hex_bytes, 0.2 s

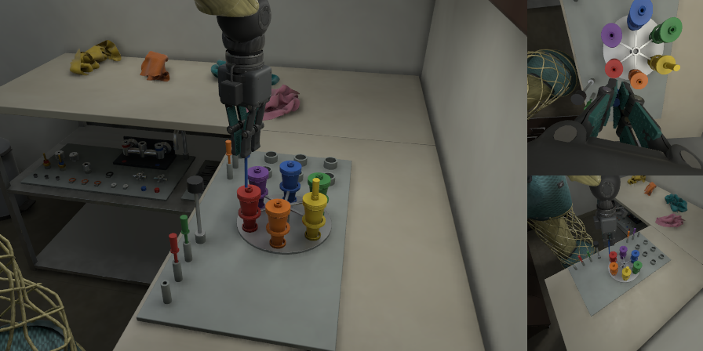R -34 396 751, -1 100 -2, 84 0 -54, 6. Camera 627, 0 53 85, 100 0 0

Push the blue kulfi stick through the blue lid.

A4882D7B8800800800FFF
